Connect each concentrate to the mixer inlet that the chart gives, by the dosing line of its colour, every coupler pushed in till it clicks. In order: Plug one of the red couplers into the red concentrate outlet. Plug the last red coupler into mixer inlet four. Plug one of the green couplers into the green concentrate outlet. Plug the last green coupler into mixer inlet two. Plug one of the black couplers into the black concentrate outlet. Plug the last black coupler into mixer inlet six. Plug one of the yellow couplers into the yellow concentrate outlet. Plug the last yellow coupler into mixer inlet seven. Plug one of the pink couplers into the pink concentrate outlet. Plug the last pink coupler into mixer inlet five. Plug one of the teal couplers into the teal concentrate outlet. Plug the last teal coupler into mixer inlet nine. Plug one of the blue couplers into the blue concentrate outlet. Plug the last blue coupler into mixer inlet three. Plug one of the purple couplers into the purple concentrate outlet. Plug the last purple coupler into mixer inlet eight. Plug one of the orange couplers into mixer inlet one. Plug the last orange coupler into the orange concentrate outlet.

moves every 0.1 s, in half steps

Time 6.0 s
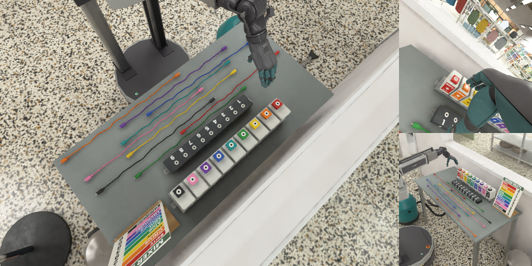C574 R561672359500600500561500421093t515490622i521603619m504605623r487605619l472601598e522624394

R500500498
Rm500499500
R498500498i498500500m500485501r500493502l500498501
Ri496500500m500461494r500464501l501481507
Ri495500500m501442477r501441485l504457503
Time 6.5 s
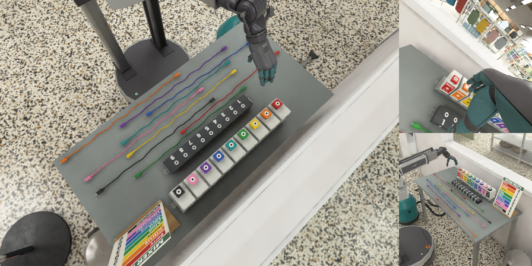C574 R561672359500600500561500421087t515490622i519603619m504580622r487585623l472592603e521624394

Rm502447465r503437465l509439482
Rm502468470r505459461l509450468
Ri499500500r503483470
Rm501497493r501497490l503492483
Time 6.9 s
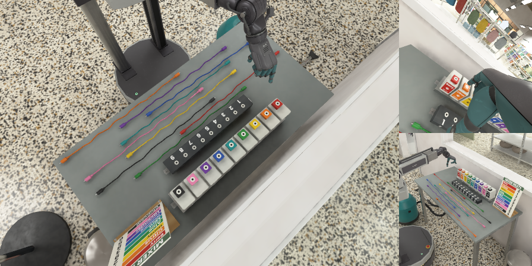C574 R561672359500600500561500421065t515490622i516603619m506537589r491532582l481534575e521624394

Rr500499497l502498494
R500506498r500499497
R500520498r500499496l501499498e500520500
R500536498r500499498l500500499e500536500
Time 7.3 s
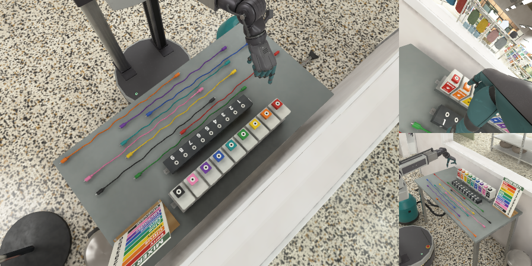C574 R561674359500600500561500421065t515490622i516603619m506537587r491531580l482532571e522625394

R498544498r500500498e500544500
R498538498e500538500
R498528498e500530498
hold
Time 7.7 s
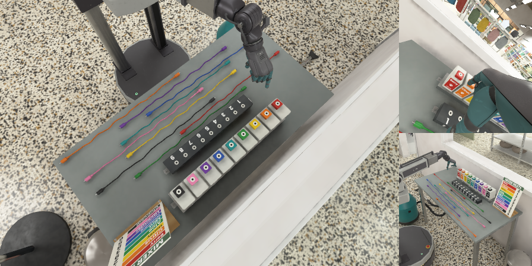C574 R561682359500600500561500421065t515490622i516603619m506537587r491531579l482532571e521633394

hold
hold
hold
R500500498
B498499500
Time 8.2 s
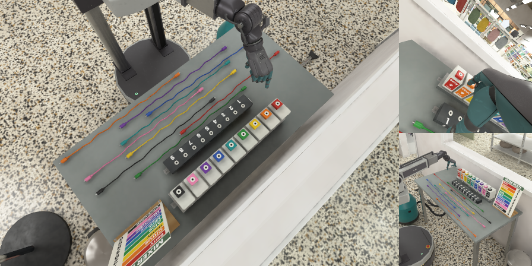C574 R561682359500600500561500421065t515490622i516603619m506537587r491532579l482532571e521634394

B490493500
B477484500
B465476500
B457471500
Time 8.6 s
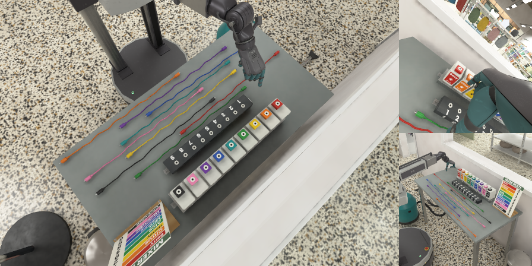C574 R554683361500600500561500421065t515490622i516603619m506537587r491532579l482532571e512633397

B455469500
B458472500
B466477500
B479485500
